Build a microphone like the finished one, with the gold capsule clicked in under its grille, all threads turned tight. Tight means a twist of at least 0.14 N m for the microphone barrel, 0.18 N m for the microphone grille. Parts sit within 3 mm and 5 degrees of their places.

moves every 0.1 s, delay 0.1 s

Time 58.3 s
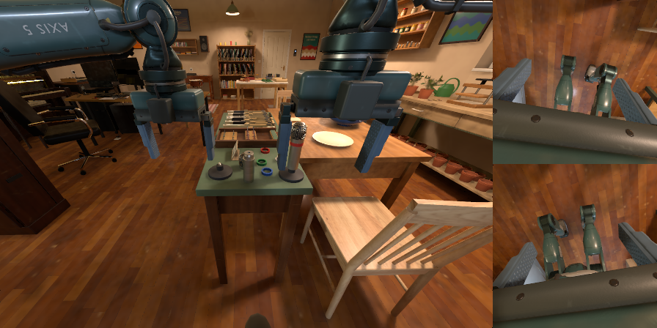C532 R530538304500600500600500494110e598496275 L467547326500600500600500495110e404504287

hold
R500498500 L500498500
R500492500e500492500 L500492500e500492500
R500484500e500484500 L500484500e500484500
R500478500e500479500 L500478500e500479500
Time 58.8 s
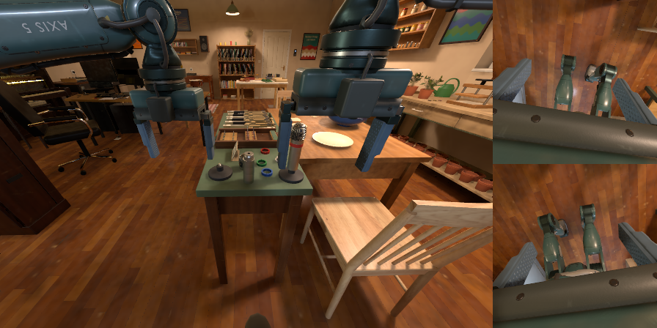C532 R530537304500600500600500494110e598497275 L467547326500600500600500495110e405505287

R500473500e499477500 L500473500e501477500
R500473500e499476500 L500473500e501476500
R500476500e500477500 L500476500e500477500
R500480500e500478500 L500480500e500478500
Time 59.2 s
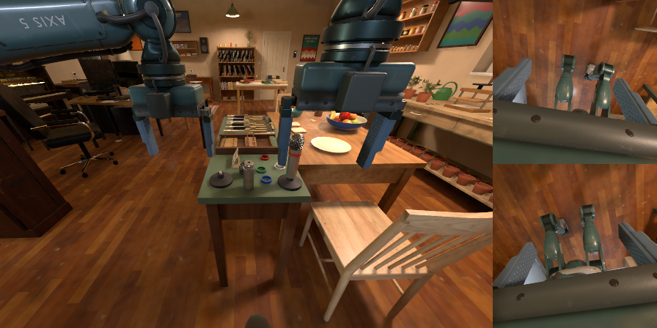C532 R530536304500600500600500494110e598497275 L467545326500600500600500495110e405505287

R500480500e500479500 L500480500e500479500
R500479500e500479500 L500479500e500479500
R500479500e500479500 L500479500e500479500
R500480500e500479500 L500480500e500479500
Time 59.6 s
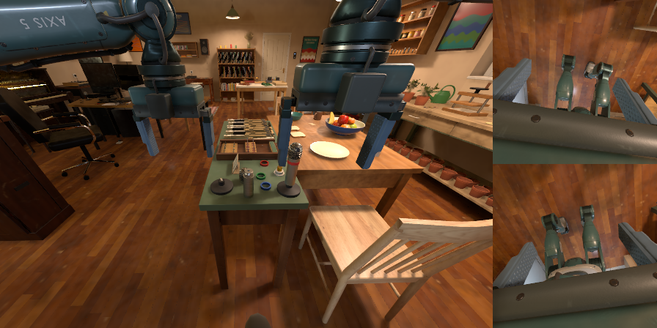C532 R530536304500600500600500494110e598496275 L467545326500600500600500495110e405504287

R500485500e501480500 L500485500e499481500
R500492500e501487501 L500492500e499487501
L500498500
hold
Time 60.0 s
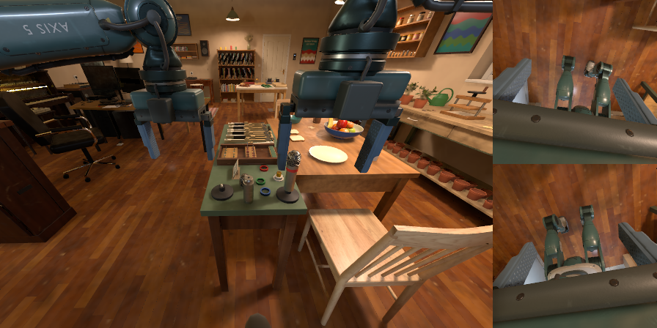C532 R530538304500600500600500494110e598496275 L467547326500600500600500495110e404504287

hold
hold
hold
B504499498
B513496495
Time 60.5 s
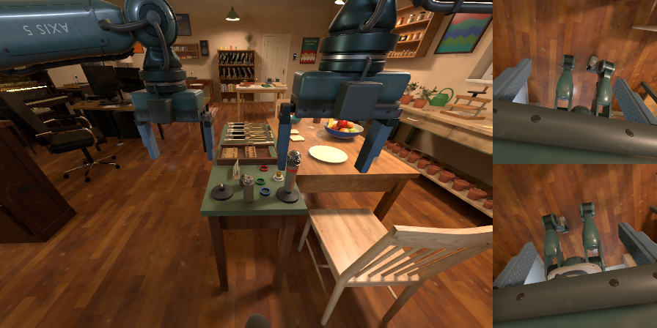C532 R530538304500600500600500494110e598496275 L467547326500600500600500495110e405504287

B526493490
B538489486
B549486482
B556484479
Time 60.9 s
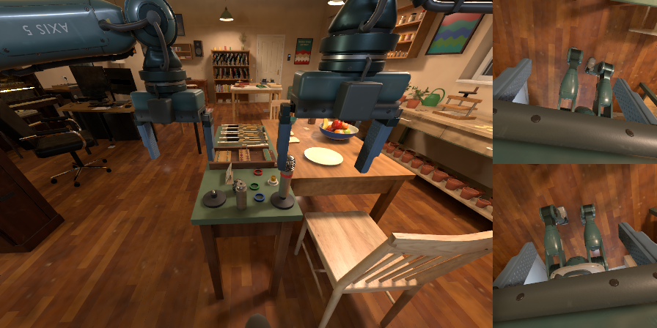C532 R530538304500600500600500494110e597496273 L467547326500600500600500495110e403504284

B561483476
B563482475
B563482476
B560482477
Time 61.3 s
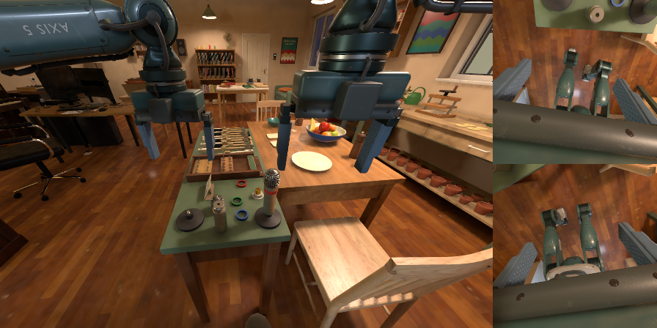C532 R530538304500600500600500494110e598496275 L467547326500600500600500495110e404504287

B555484479
B546487482
B537490486
B525493490
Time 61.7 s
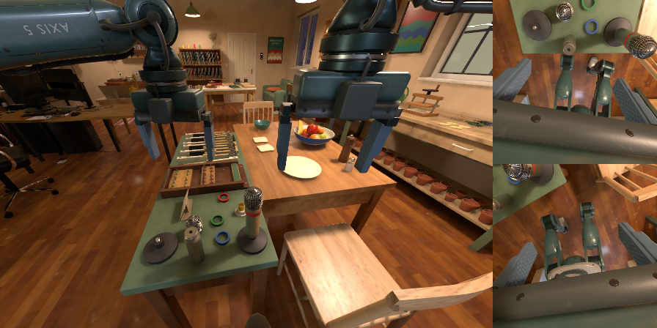C532 R530538304499600500600501494110e598496274 L467547326499600499600500495110e404504287

B513496495
hold
hold
hold
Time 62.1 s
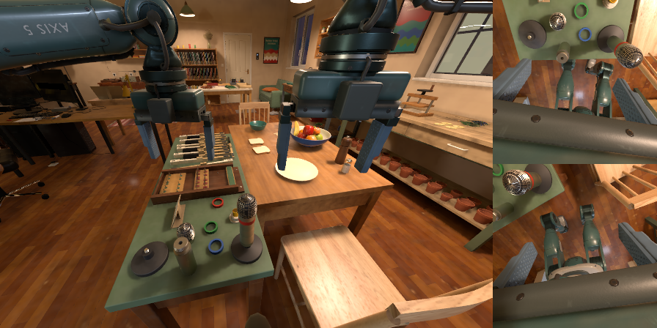C532 R530538304499600500600500494110e598496275 L467547326500600500600500495110e404504287

hold
hold
hold
L499502499500497500460
L498512494500483500460
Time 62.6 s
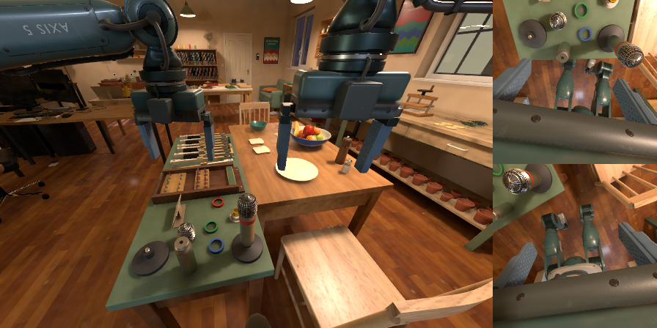C532 R530538304500600500600500494110e598496275 L467547326500600500600500495110e404504287

L495524488500466500460
L493533484500453499461e486502489
L492537484500447499500e486500488
L493539483500443500500e489501490
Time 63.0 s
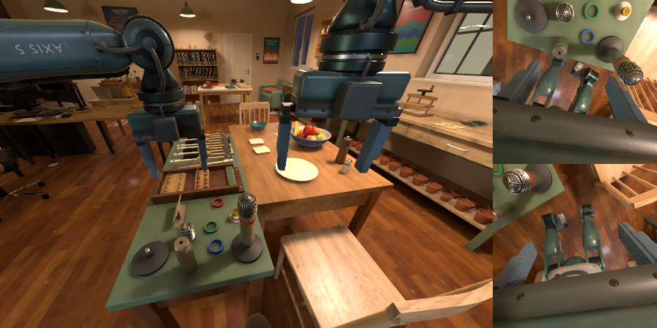C532 R530538304500600500600500494110e598496275 L465556322500600500593500536083e400505284

L494540484500443500500e491502493
L494541485500443500500e494502495
L494540488500444500500e496501497
L495542489500443500500e496507503
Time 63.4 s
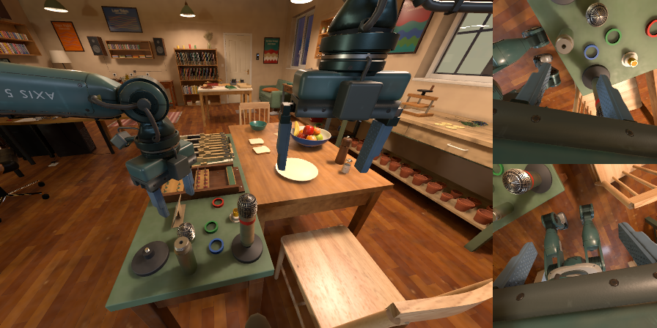C532 R530538304500600500600500494110e598496275 L462575314500600500528500596062e396506281

L496541491500445499500e494518509
L497538494500454499500e493523511
L498532497500466500500e496521511
L500519498500481500500e499513507
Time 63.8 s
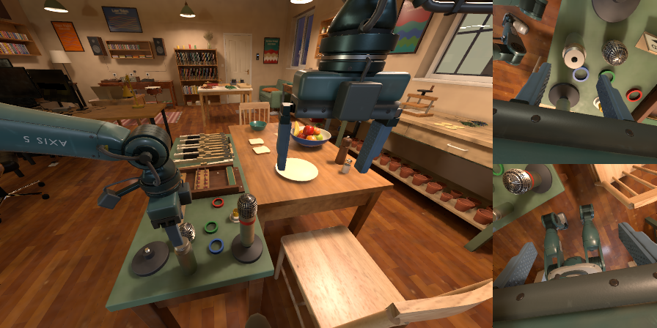C532 R530538304500600500600500494110e598496275 L461590311500600500463500593062e395512284

hold
L500500500500499500500
hold
L500501501
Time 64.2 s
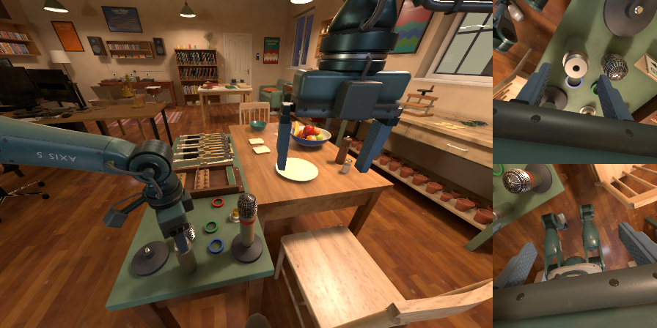C532 R530538304500600500600500494110e598496275 L461595311500600500448500585062e394515286

L499509500
L498518500
L499527500e498518509
L499531500e499523511
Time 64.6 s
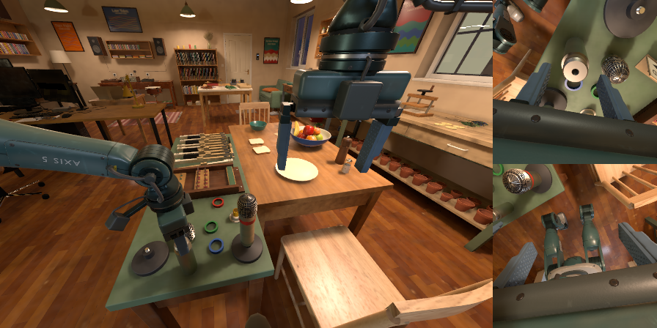C532 R530538304500600500600500494110e598496275 L460600311500600500448500586062e394519288

L500529500
L500522501
L500515500
L500509500500500500460e498508502
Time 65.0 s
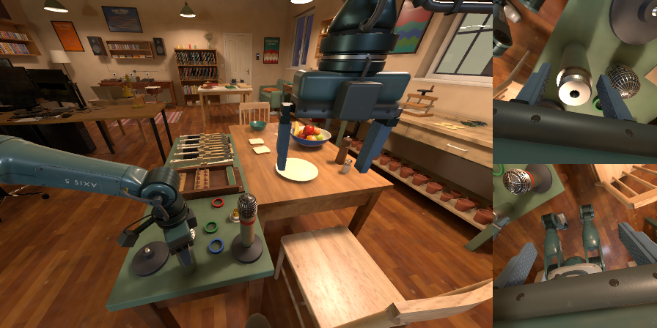C532 R530538304500600500600500494110e598496275 L460611311500600500448500585062e395525291

L500504500500500500460e498507501
L500501501500500500460
L500500500500500500460
L500500500500500500460
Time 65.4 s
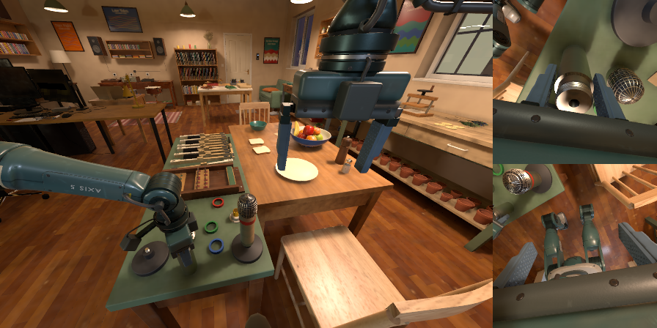C532 R530538304500600500600500494110e598496275 L460613311500600500448500585044e395526292

L500500500500500500490
L500500500500500500490
L500500500500500500490
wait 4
L499491500500490500500
L496482501500479500500
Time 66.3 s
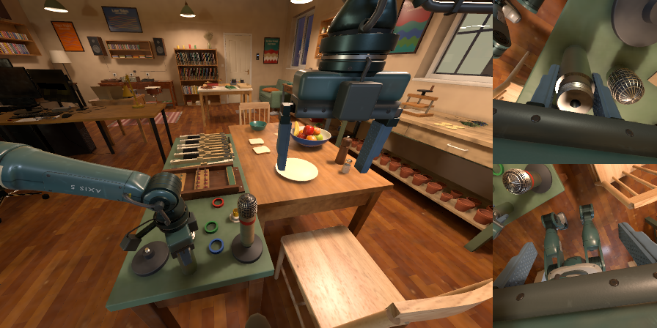C532 R530538304500600500600500494110e598496275 L460612311500600500444500583041e394526291

L492479502500466500500
L487481502500456500500
L484484503500451500500e487494484
L483485504500449500500e487494483
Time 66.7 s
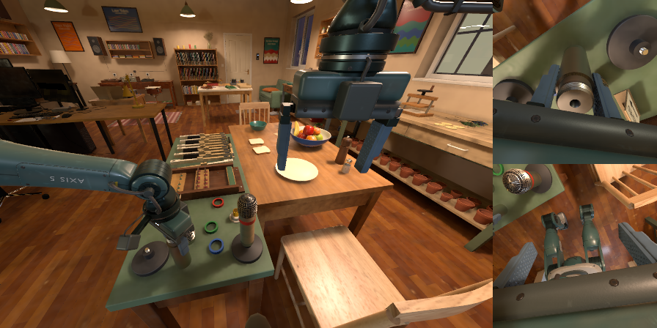C532 R530538304500600500600500494110e598496275 L455604312500600500407500537041e389524285

L482487503500450500500e485504484
L482487504500450500500e484509484
L481489504500450500500e487505485
L481489504500450500500e490501485
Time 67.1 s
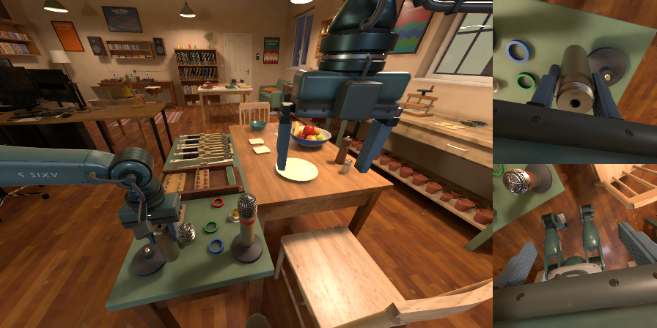C532 R530538304500600500600500494110e598496275 L448599313500600500403500474041e385525280

L481489504500450500500e489501484
L480490504500450500500
L479492504500449500500e489510486
L480493504499450500500
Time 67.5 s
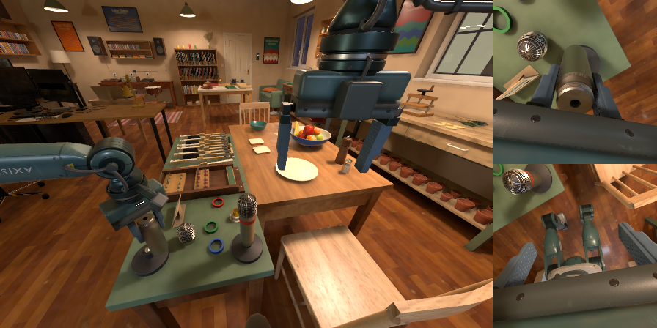C532 R530538304500600500600500494110e598496275 L440595315500600500445500416041e380526273

L479495504499450500500
L479497505500451500500
L482504504500458500500
L487509503500468500500
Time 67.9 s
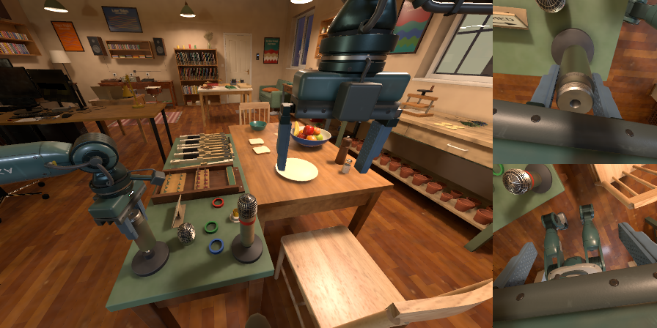C532 R530538304500600500600500494110e598496275 L431594316500600500514500401041e376530268

L493507501500482500500
L498502500
hold
hold
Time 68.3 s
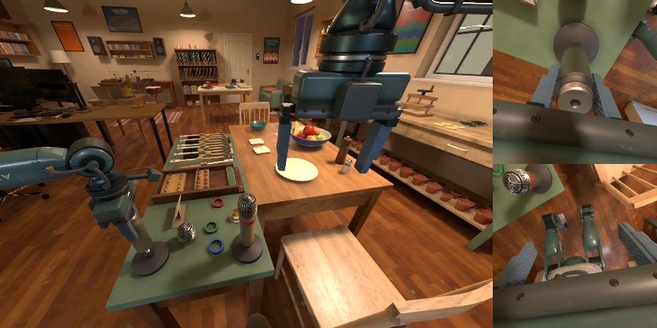C532 R530538304500600500600500494110e598496275 L428597317500600500536500407041e374533266

L501504499500500500500
L501508498
L500509499
L500507500
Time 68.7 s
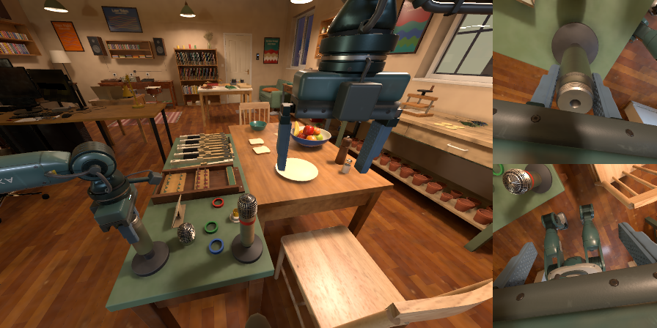C532 R530538304500600500600500494110e598496275 L429599316500600500536500407041e374533266

L500505500
L500504500
L500504500
L500503500
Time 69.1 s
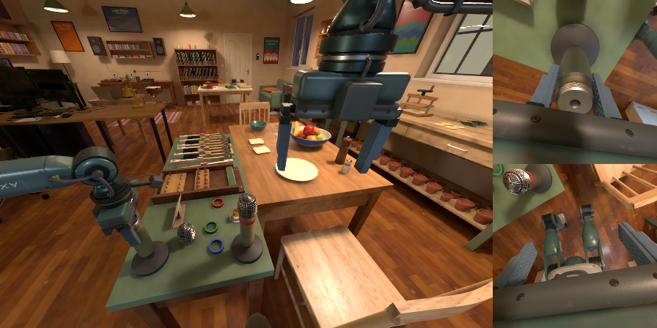C532 R530538304500600500600500494110e598496275 L429601317499600500535500407042e374534267

hold
hold
L500503500501524499500
L500503500501549499500
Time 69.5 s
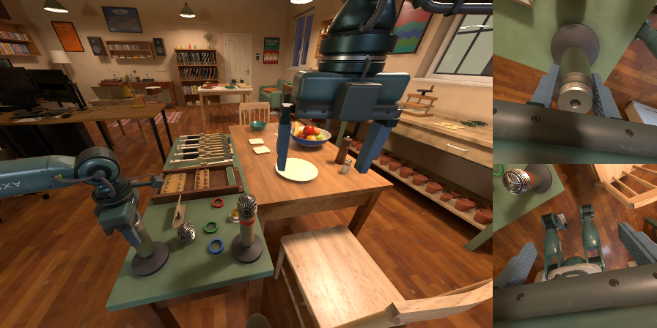C532 R530538304500600500600500494110e598496275 L429601317499600500524500403041e374534267

L500504500501560499500
L499504500501562499500
L500504499500562499500
L500504499500562499500e499501498
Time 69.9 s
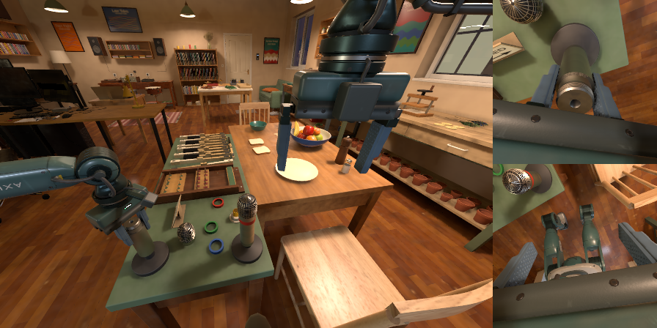C532 R530538304500600500600500494110e598496275 L429601317499600500450500413041e374535267

L500504499500561499500e499500498
L500504499500562499500e499500498
L499504499500561500500
L499504499500562500500
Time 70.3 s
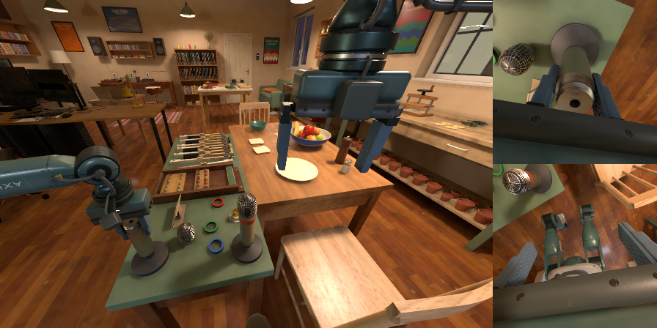C532 R530538304500600500600500494110e598496275 L429601317500600500400500494041e374534267

L499504499500562500500
L499504499501562500500e499501498
L499504499501562500500
L499504499500562500500
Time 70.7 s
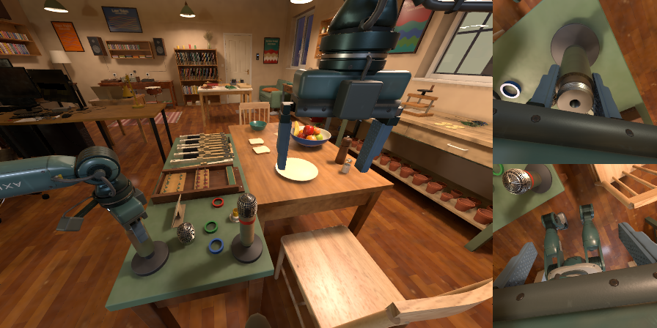C532 R530538304500600500600500494110e598496275 L429601317500600500433500574041e374535267

L498504499501561500500
L498504499501561500500e499502498
L498504499501562500500e499501498
L498504499501562500500e499501498
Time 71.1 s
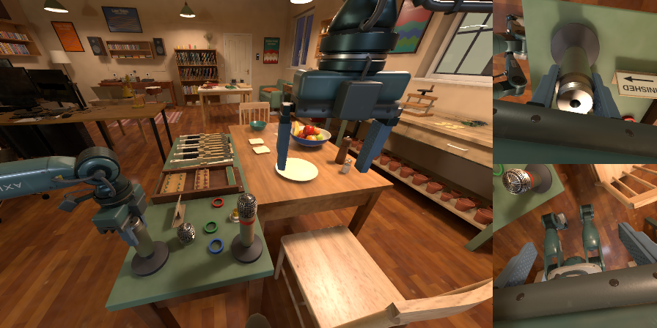C532 R530538304499600500600501494110e598496275 L429602317500600500515500599041e374536267

L498504499501561500500e499503498
L498504499501561500500e499503498
L498504500501561500500e499502498
L498504500501561500500e499501498
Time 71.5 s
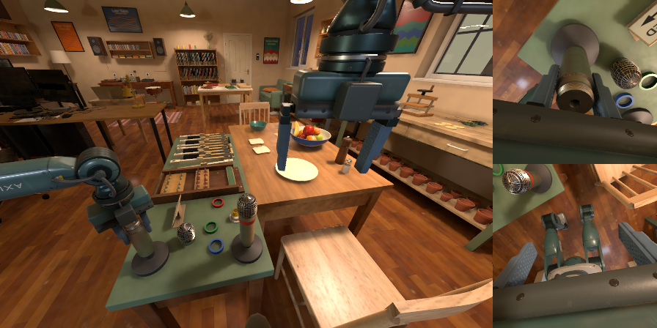C532 R530538304500600500600500494110e598496275 L429601316500600499586501552041e374536267

L498504500501561500500e499502498
L498503500501561499500e499503498
L499502500501561499500
L499500500501558499500
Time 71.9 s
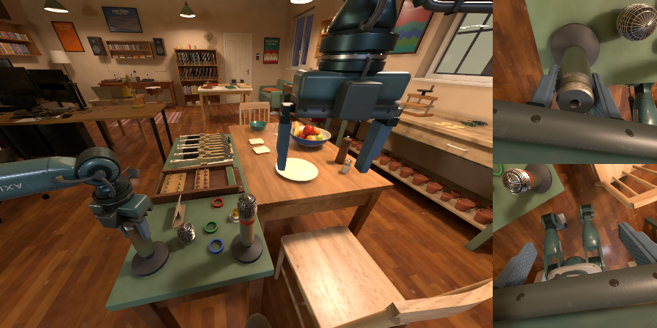C532 R530538304500600500600500494110e598496275 L429602316499600499594500467041e374537267

L499500500501537499500
hold
hold
hold
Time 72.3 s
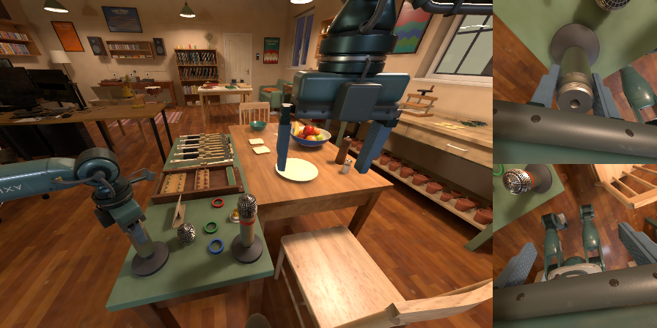C532 R530538304500600500600500494110e598496275 L429602316500600500579500438041e374537267

L500500500501500499510
L500500500501500499509
hold
L500500500500500500500
L500500500500487500500e501496500
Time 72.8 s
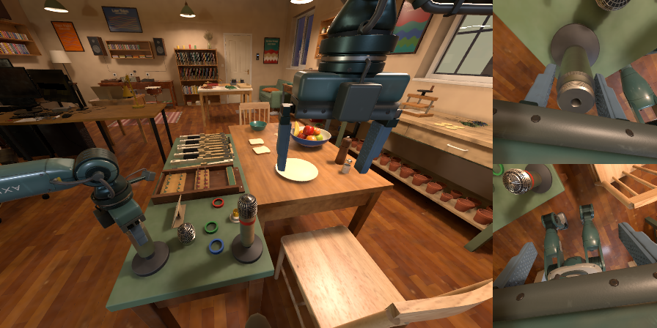C532 R530538304500600500600500494110e598496275 L429602316500600500579500438050e374537266

L500500500500463500500
L500500500500445500500
L500501500499440499500
L500501500500438499500e500497499
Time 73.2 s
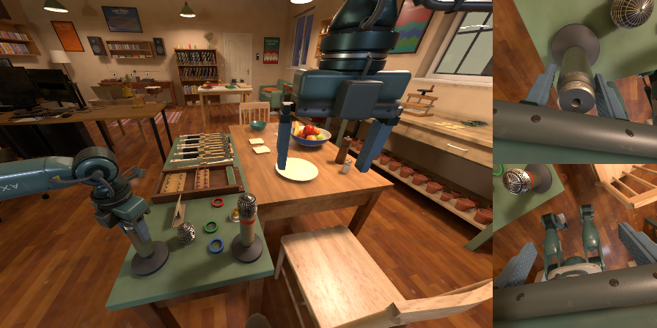C532 R530538304500600500600500494110e598496275 L429601316500600500600500490050e374536266

L500500500500438500500
L501499500500439500500
L500500500499438500500
L500500500500439499500
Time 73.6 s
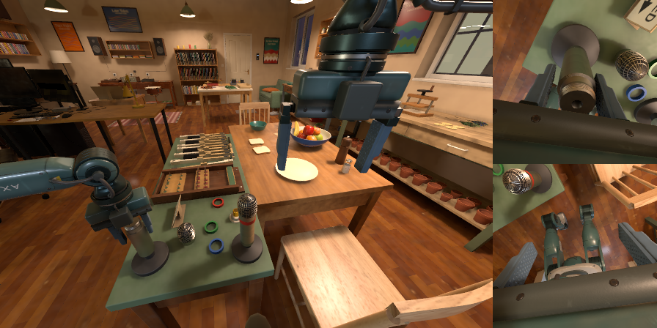C532 R530538304500600500600500494110e598496275 L429601316500600500577500563050e374536266

L500501500500439499500e500498499
L500500500500438500500
L500500501499438500500
L500500500499437500500
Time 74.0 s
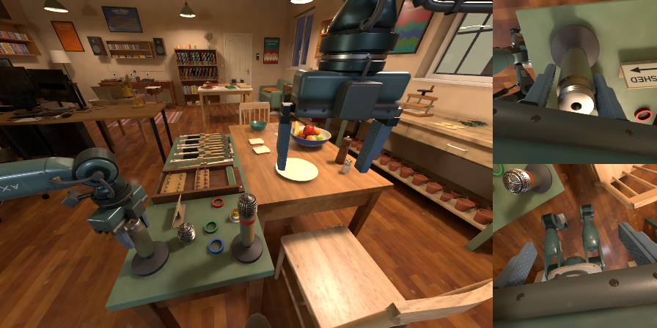C532 R530538304500600500600500494110e598496275 L429601316500600500500500600050e374535266

L500500500500439500500
L500500500500438500500e500499500
L500500500500438500500
L500500500500438500500e500496499
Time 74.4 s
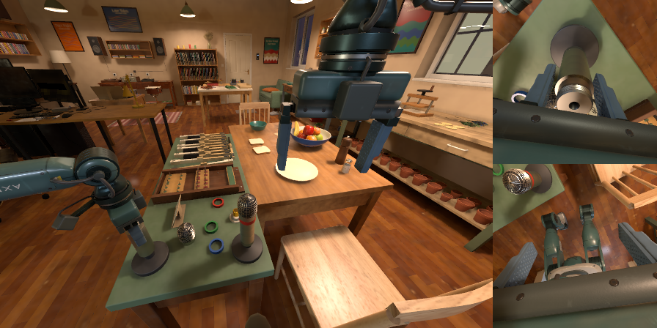C532 R530538304500600500600500494110e598496275 L429602316500600500415500552050e374536267

L500501500500438499500
L500499500500438499500
L500499500499439500500
L500500500499439500500e501496501
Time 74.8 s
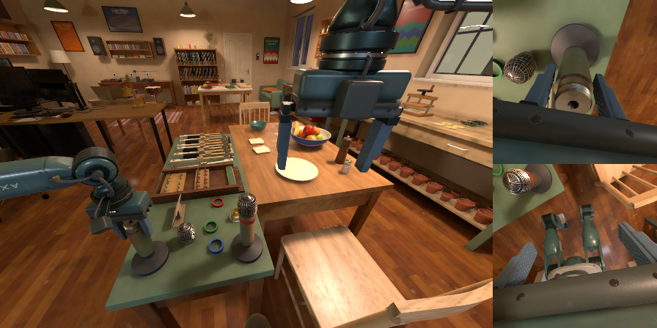C532 R530538304500600500600500494110e598496275 L429601317501600500403501476050e374535266

L500501500500438500500
L500500500500438500500
L500500499499439500500
L500500500499438500500
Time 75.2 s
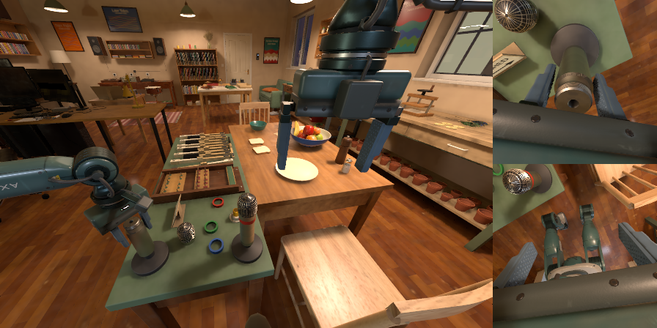C532 R530538304500600500600500494110e598496275 L429601316500600500457500410050e374535266

L500500500500438500500e500498500
L500500500500451500460
L500500500500475500460
L500500500500493500460
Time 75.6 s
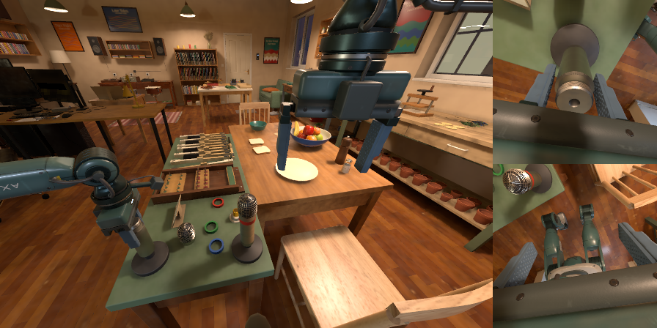C532 R530538304500600500600500494110e598496275 L429602316500600500537500407049e374535267

L500500500500500500460
L500500500500500500490
L500500500500500500490
L500501500500514500490
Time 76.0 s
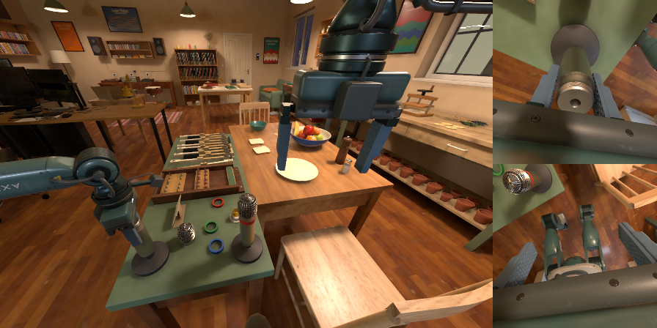C532 R530538304500600500600500494110e598496275 L429602317500600500544500410042e374535267

L500503500500538500500
L500504500500555500500e500499500
L500504499500561500500e500499500
L500504499500562500500e500501500
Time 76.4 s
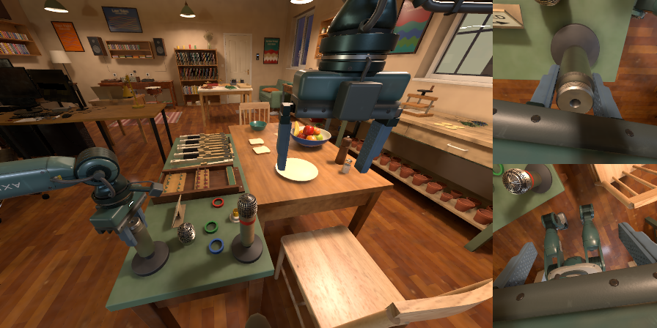C532 R530538304500600500600500494110e598496275 L429602317500600500477500403042e374535267

L500504499501562500500e499501498
L500504499501562500500
L500504499501563500500
L500504498501562500500
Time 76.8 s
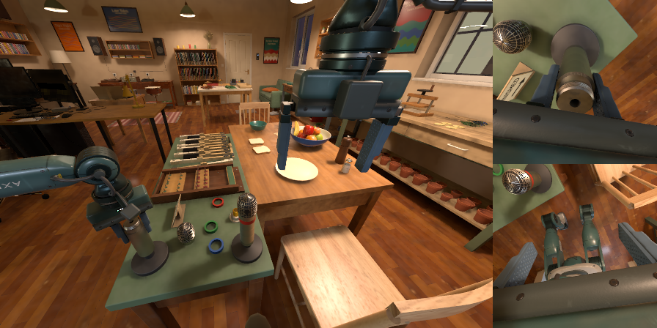C532 R530538304500600500600500494110e598496275 L429601317500600499410500457042e374535267

L499504498501563500500e499501498
L499504498501563500500
L499504498501562500500
L499505499501562500500
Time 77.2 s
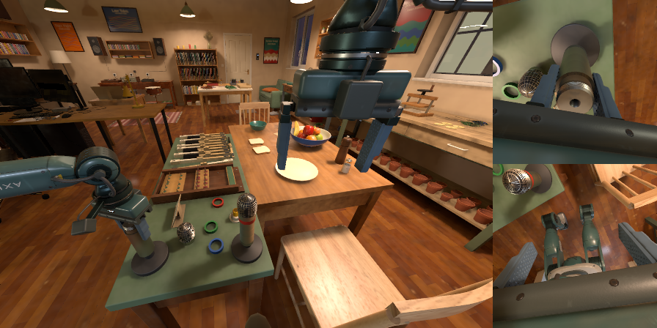C532 R530538304500600500600500494110e598496275 L429601317500600500406500533042e374535267

L499505499501562500500e499500498
L498504499501563500500
L498504499501562500500
L498504499501562500500
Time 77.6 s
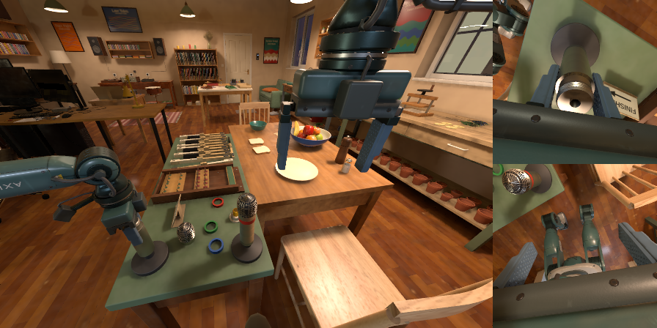C532 R530538304500600500600500494110e598496275 L429601317500600500478500598042e374535267

L498504499501562500500e499500498
L498504499501563500500
L498504500501562500500
L498504500501562500500
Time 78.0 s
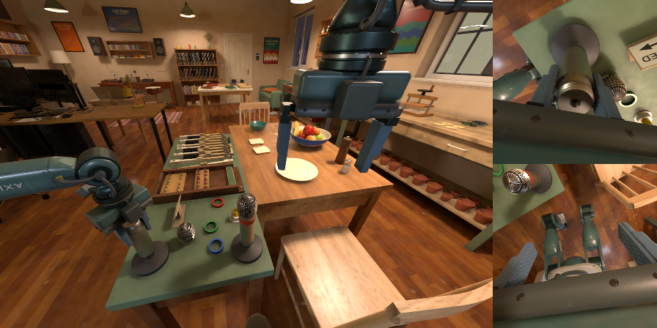C532 R530538304500600500600500494110e598496275 L429602317500600499562501578042e374536267

L498504500501562500500
L498504500501562500500e499501498
L498504500501562499500e499498497
L499503501501563499500
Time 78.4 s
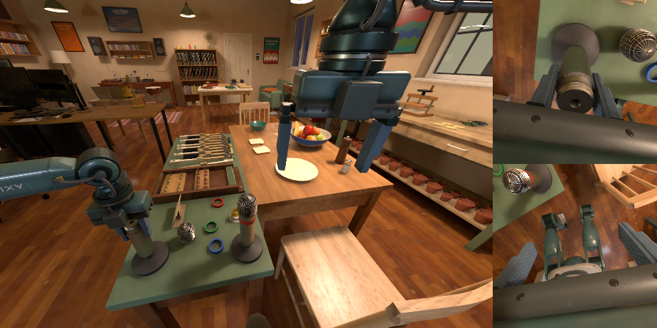C532 R530538304500600500600500494110e598496275 L429602316499600499599501512042e374536267

L499501501501563499500
L499501500501549499500
L500500500501525499500
hold
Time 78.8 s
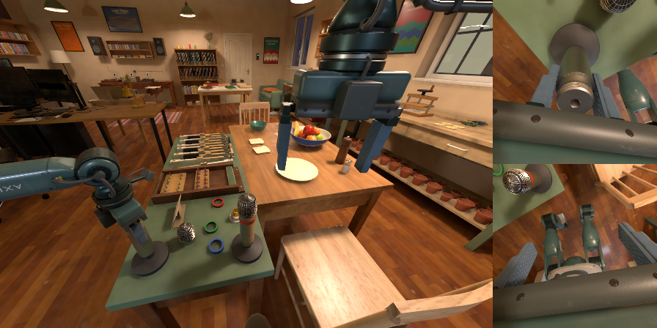C532 R530538304500600500600500494110e598496275 L429602316499600500579500438042e374536267

hold
L500500500501500499510
L500500500501500499509
hold
